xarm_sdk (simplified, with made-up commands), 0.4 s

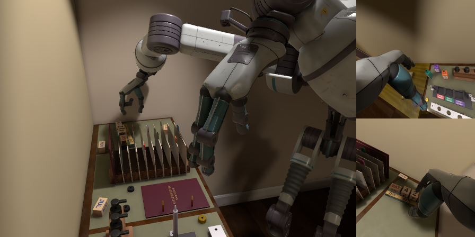R 329 -840 133, 13 20 -97, 85 -52 1, 38, tips 21 18 153, 22 98 155, 9 55 92. L 783 -77 432, 0 -1 -100, -100 0 0, 119, tips 21 14 152, 30 -130 154, 6 -130 154. Base. Camera 1128 101 650, -71 -57 -42, -63 78 0
right.set_servo_cartesian([328.8, -840.0, 132.7, 179.6, -13.7, 58.4])
right.set_gripper_position(269)
right.move_thumb(21.3, 18.1, 153.3)
right.move_index(21.6, 97.7, 154.7)
right.move_middle(8.9, 54.7, 92.4)
left.set_servo_cartesian([782.9, -77.2, 431.9, 179.9, -0.3, -90.0])
left.set_gripper_position(850)
left.move_thumb(21.5, 13.6, 151.9)
left.move_index(29.9, -129.6, 153.6)
left.move_middle(5.8, -130.1, 154.5)
base.move(0.0, 0.0, 0.0)

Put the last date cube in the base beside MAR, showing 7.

right.set_servo_cartesian([309.0, -830.8, 149.7, 180.0, -14.4, 58.7])
right.set_gripper_position(268)
right.move_thumb(21.3, 18.3, 153.3)
right.move_index(21.6, 97.9, 154.7)
right.move_middle(8.9, 54.7, 92.6)
left.set_servo_cartesian([783.0, -77.4, 432.1, 179.9, -0.3, -90.0])
base.move(0.0, -0.3, 0.0)
